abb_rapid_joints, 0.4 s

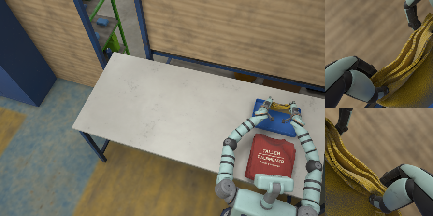R joints 102 26 -61 41 51 -43 54, 833 -42 1019, 53 10 -84, 83 16 54, 9, tips 14 32 102, 18 54 105, 3 54 105. L joints 93 33 -46 53 46 -51 51, 825 100 1021, 54 -9 -84, -83 14 -54, 6, tips 14 -33 103, 18 -51 105, 3 -52 105. Torso joints 156. Base. Camera -407 260 2877, 44 26 -86, 36 -93 -9
T_ROB_R: MoveAbsJ [102.0,25.9,-60.7,41.0,51.5,-43.3,54.2], vmax, fine, tool0;
T_ROB_R: g_MoveTo 8.9;
T_ROB_R: Set_thumb [13.5,32.5,102.3];
T_ROB_R: Set_index [17.6,53.6,105.1];
T_ROB_R: Set_middle [2.9,54.4,104.7];
T_ROB_L: MoveAbsJ [93.1,32.5,-46.2,53.3,46.3,-50.8,51.1], vmax, fine, tool0;
T_ROB_L: g_MoveTo 5.8;
T_ROB_L: Set_thumb [13.8,-33.4,102.9];
T_ROB_L: Set_index [17.9,-51.1,105.1];
T_ROB_L: Set_middle [3.2,-52.5,104.9];
Set_torso [156.0];
Set_base [0.0,0.0,0.0];

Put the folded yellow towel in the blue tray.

T_ROB_R: MoveAbsJ [99.7,18.4,-61.6,26.5,50.0,-31.8,46.7], vmax, fine, tool0;
T_ROB_R: g_MoveTo 0.0;
T_ROB_R: Set_thumb [14.3,41.5,99.1];
T_ROB_R: Set_index [16.9,44.2,101.8];
T_ROB_R: Set_middle [3.3,50.7,103.4];
T_ROB_L: MoveAbsJ [90.3,28.2,-47.5,45.2,41.8,-42.0,48.4], vmax, fine, tool0;
T_ROB_L: g_MoveTo 0.2;
T_ROB_L: Set_thumb [14.2,-44.0,98.7];
T_ROB_L: Set_index [17.3,-41.2,101.2];
T_ROB_L: Set_middle [3.6,-48.1,103.1];
Set_base [0.0,-0.1,0.0];
